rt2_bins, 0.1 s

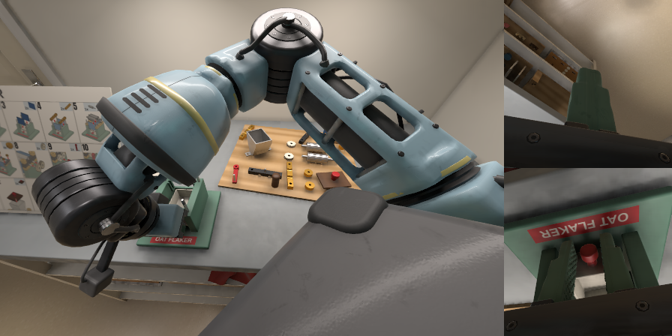R 434 -40 35, 21 -22 -95, 70 71 0, 24. L 374 362 248, 0 0 -100, 26 97 0, 0. Base. Head -42 44. Camera 191 -55 386, 54 -48 -69, -67 -75 0

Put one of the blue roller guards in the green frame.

0 124 131 135 128 128 127 199 128 128 128 128 128 128 255 128 128 128 128 128
